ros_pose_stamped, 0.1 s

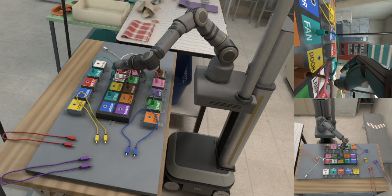R 567 217 125, 27 -63 -72, 96 21 17, 14, tips 13 21 104, 13 58 105, 6 37 62. Base. Camera 345 1189 780, 6 -77 -63, -98 -15 9
pose: {position: {x: 0.5675, y: 0.2165, z: 0.1246}, orientation: {x: 0.606, y: 0.704, z: -0.164, w: 0.333}}
gripper: {position: 0.0141}
thumb: {thumb_x: 0.0129, thumb_y: 0.0207, thumb_z: 0.1043}
index: {index_x: 0.0128, index_y: 0.0581, index_z: 0.1051}
middle: {middle_x: 0.0056, middle_y: 0.0366, middle_z: 0.0617}
base: {forward: 0.0000, left: 0.0000, turn_left: 0.000}

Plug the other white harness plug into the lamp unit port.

pose: {position: {x: 0.5691, y: 0.2136, z: 0.1368}, orientation: {x: 0.614, y: 0.701, z: -0.164, w: 0.323}}
gripper: {position: 0.0179}
thumb: {thumb_x: 0.0129, thumb_y: 0.0167, thumb_z: 0.1043}
index: {index_x: 0.0128, index_y: 0.0611, index_z: 0.1051}
middle: {middle_x: 0.0056, middle_y: 0.0367, middle_z: 0.0619}
base: {forward: 0.0000, left: 0.0001, turn_left: 0.000}
